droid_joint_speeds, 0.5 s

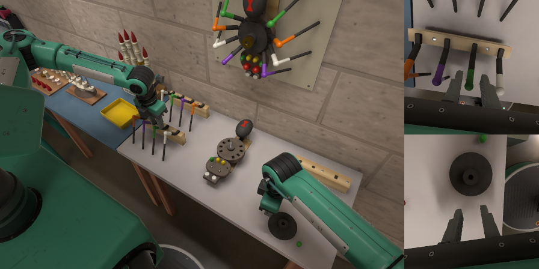R joints 74 62 -89 127 -104 83 -29, 444 -267 75, 1 1 -100, -100 -8 -1, 30. L joints 102 50 -112 120 88 -74 -112, 501 220 125, 4 0 -100, -1 -100 0, 30. Torso joints 584. Base. Camera 103 -323 801, 50 41 -76, 56 -82 -8

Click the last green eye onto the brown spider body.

[-0.15, 0.51, -0.02, -0.04, -0.04, -0.25, -0.37, 0.73, 0.00, 0.00, 0.00, 0.00, 0.00, 0.00, 0.00, 0.73, -0.001, 0.000, 0.000, 0.000]
